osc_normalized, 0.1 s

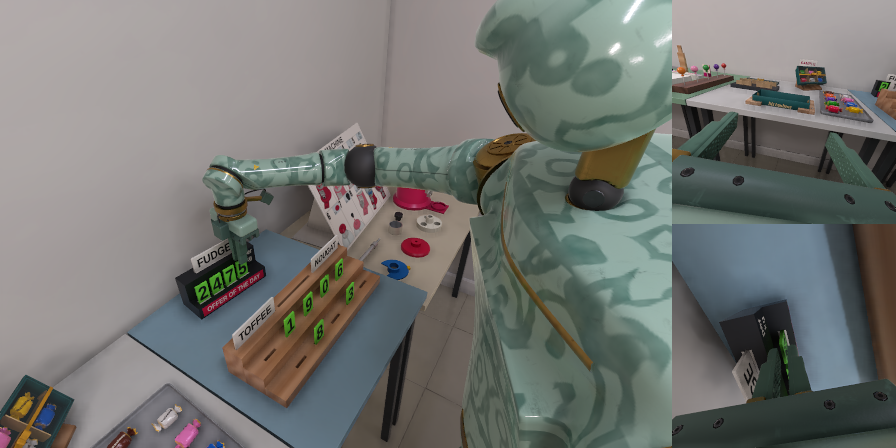R 628 -341 90, 1 -1 -100, -85 52 -2, 11. L 277 376 82, 97 -22 -7, -23 -97 -13, 110. Base. Camera 298 301 645, 13 -82 -56, -99 -16 0

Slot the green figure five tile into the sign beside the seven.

[-0.025, -0.006, 0.073, 0.025, -0.087, 0.000, 0.81, 0.000, 0.000, 0.000, 0.000, 0.000, 0.000, -1.00, 0.000, 0.000, 0.000]
